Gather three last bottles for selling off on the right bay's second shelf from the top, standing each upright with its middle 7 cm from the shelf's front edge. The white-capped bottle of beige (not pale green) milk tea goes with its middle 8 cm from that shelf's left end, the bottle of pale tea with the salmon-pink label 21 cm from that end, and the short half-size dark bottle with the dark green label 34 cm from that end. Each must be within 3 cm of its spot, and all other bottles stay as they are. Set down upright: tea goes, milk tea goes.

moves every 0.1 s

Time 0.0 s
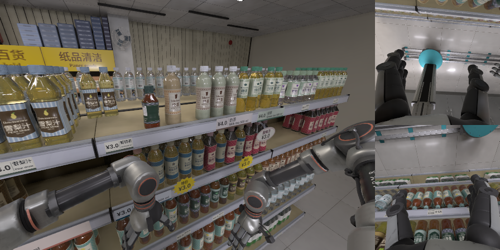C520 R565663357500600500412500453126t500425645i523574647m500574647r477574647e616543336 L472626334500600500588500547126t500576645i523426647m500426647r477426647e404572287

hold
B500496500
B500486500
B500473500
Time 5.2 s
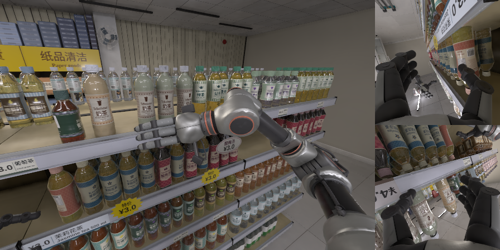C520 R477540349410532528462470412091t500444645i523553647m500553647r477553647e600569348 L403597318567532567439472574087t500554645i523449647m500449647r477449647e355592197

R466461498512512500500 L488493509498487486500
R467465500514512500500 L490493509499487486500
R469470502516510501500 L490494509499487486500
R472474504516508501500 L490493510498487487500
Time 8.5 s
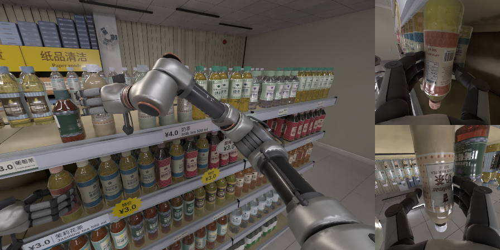C520 R437520363416514553446500416059t500459645i523535647m500536647r477539647e555551357 L404592345550516585414500550054t500539645i523468647m500467647r477466647e357596215

Rt500505500i500499500 Li500502499m500502499r500502499
Rt500505500m500501500 Lt500487498i500506499m500506499r500507499
Rt500505500 Lt500478495i500510498m500510498r500512498
Rt500505500 Lt500475493i500512497m500512497r500513497
Rt500505499i500496499m500497499r500497499 Lt500475493i500514497m500514497r500514497
Rt500513497i500491498m500492499r500492499 Lr500514497
Rt500521494i500486497m500488498r500488498
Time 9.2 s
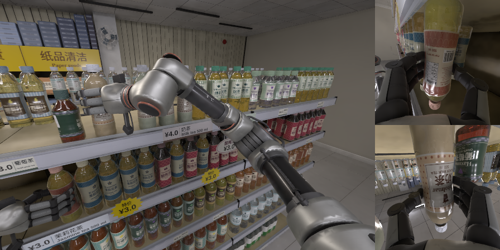C520 R437520363416514553446500416052t500466645i523534646m500535646r477537646e555551357 L403592345550516585414500550049t500536645i523469646m500469646r477468646e357596215

Rt500523493i500486497m500488498r500488498
Rt500524493i500484497m500487498r500487498
Rm500487498
R501499499
R501498498
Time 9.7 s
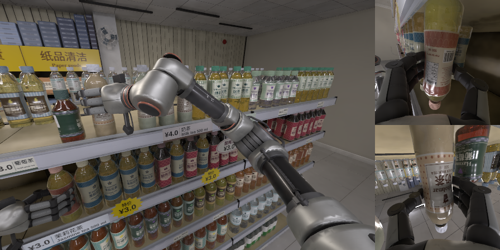C520 R437520363416514553446500416050t500467644i523533646m500534646r477535646e555551357 L403592345550516585414500550049t500536645i523469646m500469646r477468646e357596215

hold
hold
hold
R501487499 L499491499
R503477498 L498482498499500500500
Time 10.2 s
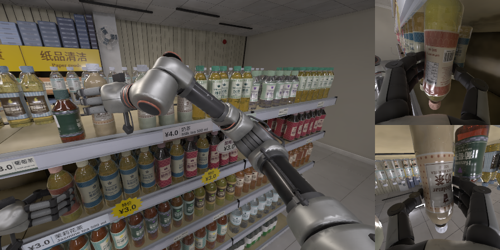C521 R437518363416514553446500416048t500468644i523532646m500533646r477534646e555550357 L403591345550516585414500550049t500536645i523469646m500469646r477468646e357595215

R514476490 L499478494495500497500
R527480481 L501480489490500495500
R537486476e524489498 L505486485487500493500
R542492475e531493498 L506492483485500492500
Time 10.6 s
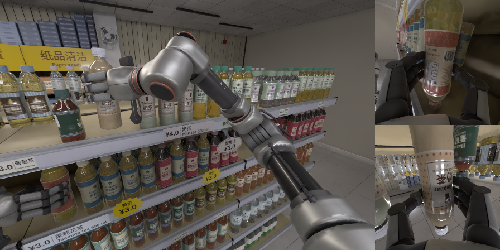C520 R447510357417514553446500416048t500468644i523532646m500533646r477534646e561545356 L404584341551524583414513549049t500536645i523470646m500469646r477468646e354584213

R545493481500499500500e536497497 L507497483483500492500
R547493490500498500500 L506500483483500492500
R549491502501496501500 L506509483487500493500
R552490511501494502500 L509518481491501495500
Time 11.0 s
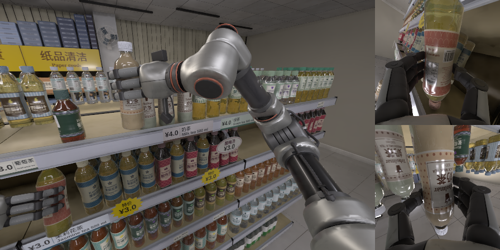C520 R467507352415513551449500414048t500468644i523532646m500533646r477534646e579547354 L406586334554536576417534543049t500536645i523470646m500469646r477468646e352576210

R554490514501492503500 L513521477499502499500
R554491514501491503500 L517519473507503502500
R553492514501492503500e552521478 L519516467512505504500
R552492515502493503500 L520516464515506506500
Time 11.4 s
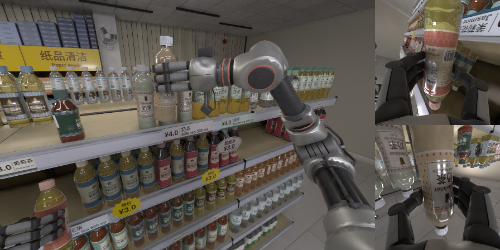C521 R490504359409509540460499408048t500468644i523532646m500533646r477534646e602556346 L413594322557532576418530549049t500536645i523470646m500469646r477468646e352582199

R551493515502494503500 L515526469515506506500
R550494517501495503500 L509538476514506505500
R549496520501496503500 L504548481513506505500
R549498522 L502551485512505506500
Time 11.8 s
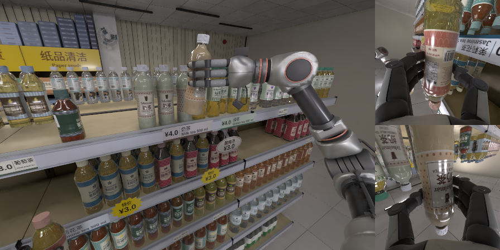C520 R512501366405504532468500405048t500468644i523532646m500533646r477534646e618564336 L417610311562521576421511561049t500536645i523470646m500469646r477468646e359598187

R550499522500500502500 L501543488510503505500
R550499521500502502500 L501531490507502503500
R550501522501504502500e526500470 L502517493e510512495
R549504524501506501500e519504477 L501505497501501501500e502501499
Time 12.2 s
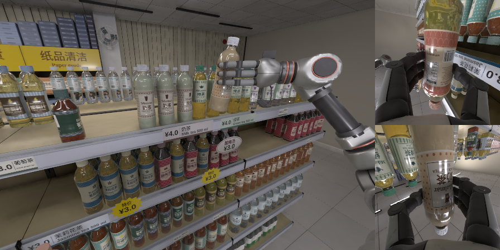C520 R534502376406502534466500406048t500468644i523532646m500533646r477534646e630566324 L418624307563516576423501564049t500536645i523470646m500469646r477468646e367610181

R546507525500507500500e508512488
R545510526499509499500i500485497m500487498e501521496
R545514526499511499500
R545516524498512498500
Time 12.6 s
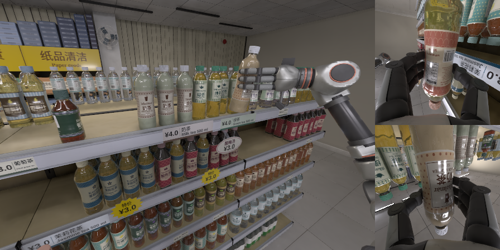C521 R554507387411502546454500411047t500468644i523532646m500533646r477534646e631574321 L418625307564516575424500565049t500536645i523470646m500469646r477468646e366610180

R544520523497513497500
R542523521497514497500
R539528520497514496500
R537532520496515495500 L500499500
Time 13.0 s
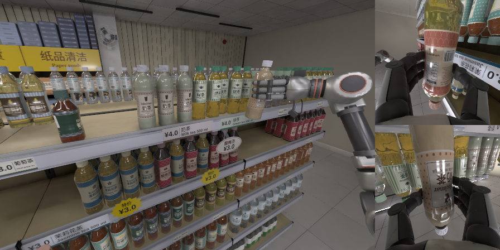C520 R572517397422508562438499422047t500468644i523532646m500533646r477534646e630583320 L418624307564516575424500565049t500536645i523470646m500469646r477468646e366610181

R535535519495515495500
R533537516494515494500
R530540513494515494500
R528542512494514494500
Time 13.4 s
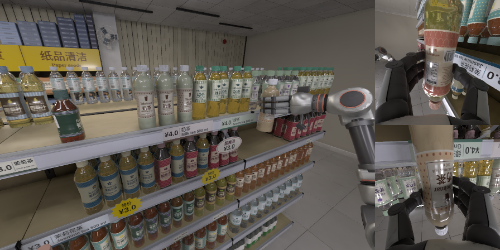C521 R586534405438519576422500437047t500468644i523532646m500533646r477534646e630592316 L418624307564516575424500565049t500536645i523470646m500469646r477468646e366610181

R526544512494514494500
R525544511493514493500
R523545510493513493500
R521546509493512494500
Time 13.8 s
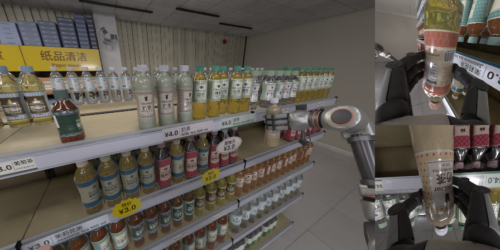C521 R598554410457532584411503454047t500468644i523532646m500533646r477534646e630601310 L418624307564516575424500565049t500536645i523470646m500469646r477468646e366610181

R519547508493512494500
R517547508493512494500
R515547509493511494500
R513545510494509495500
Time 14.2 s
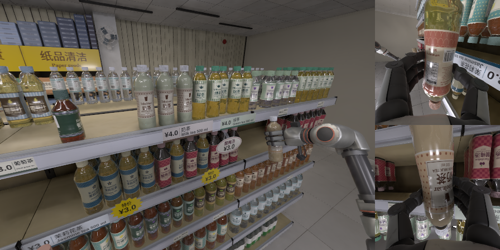C520 R606576415475543587405507469047t500468644i523532647m500533646r477534646e629608304 L418624307564516575424500565049t500536645i523470646m500469646r477468646e366610181

R509537508495507496500
R506526505497505497500 L500499499
R502513501498502498500
R500502499
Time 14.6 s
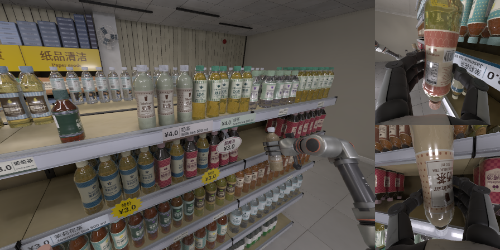C521 R609589418484548586403510476047t500468644i523532647m500533646r477534646e628611302 L418624307564516575424500565049t500536645i523470646m500469646r477468646e366610181

hold
hold
hold
hold
R495499510497501499500
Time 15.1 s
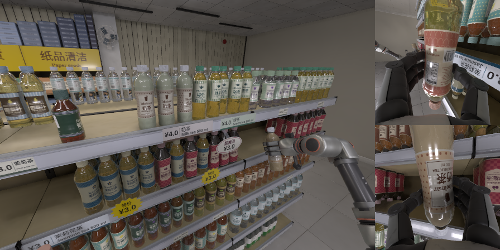C521 R609589418484549586403510476047t500468644i523532647m500533646r477534646e628611302 L418624307564516575424500565049t500536645i523470646m500469646r477468646e366610181

R489500523494501498500
R483499532493500497500
R481496535494500497500
R484487530496500498500
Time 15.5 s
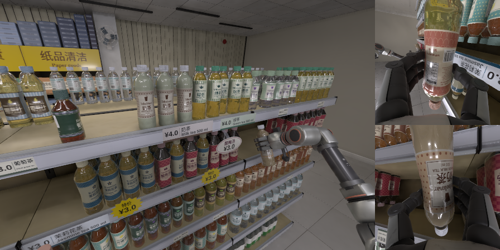C521 R602589431486557581404511476047t500468644i523532647m500533646r477534646e629597314 L418624307564516575424500565049t500536645i523470646m500469646r477468646e366610181

R488478522
R490477518504500502500
R490483517511500505500
R489493518515500508500
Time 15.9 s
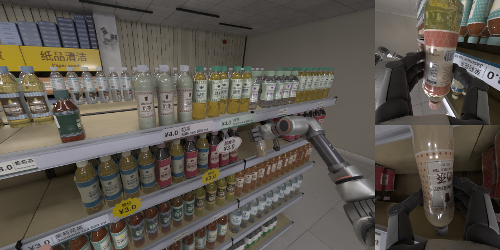C520 R597582441485552584403510476047t500468644i523532647m500533646r477534646e626592322 L418624307564516575424500565049t500536645i523470646m500469646r477468646e366610181

R490500518516500509500
R491505517517500509500e480535499
R491505516517500508500
R492508513514500507500
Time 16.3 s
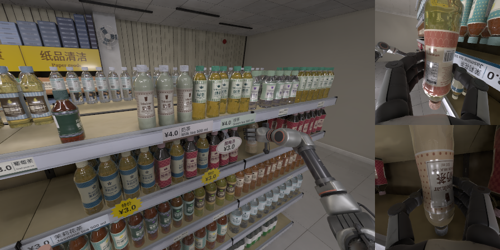C521 R593583450479527594403503478047t500468644i523532647m500533646r477534646e617605322 L418625307564516575424500565049t500536645i523470646m500469646r477468646e366610181

R493510509511500505500
R497512505506500503500
R499510501
R500505498
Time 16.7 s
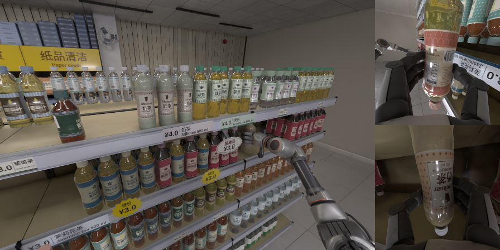C521 R591588453478517596402500478047t500468644i523532647m500533646r477534646e613612321 L418625307564516575424500565049t500536645i523470646m500469646r477468646e366610181

hold
R500499498
hold
R500500499t500517496i500488498m500490498r500491499
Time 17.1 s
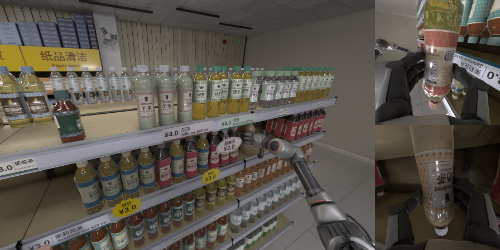C520 R591589453478517596402500478047t500468644i523532647m500533646r477534646e613612321 L418625307564516575424500565049t500536645i523470646m500469646r477468646e366610181

R500501499t500506499i500496499m500497499r500497499
R500502499t500499500i500501500m500501500r500501500
Rt500499500m500501500
R500501499500500500500t500499500i500502500m500502500r500502500
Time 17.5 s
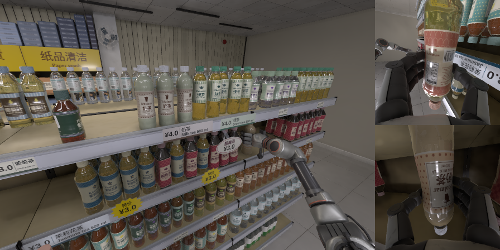C520 R591589453478516596402500478052t500465644i523533647m500534646r477535646e613613321 L418625307564516575424500565049t500536645i523470646m500469646r477468646e366610181

Rt500499500i500502500m500502500r500503500
Rt500495500i500507500m500506500r500506500
Rt500487500i500511500m500511500r500511500
Rt500482500i500515500m500515500r500515500
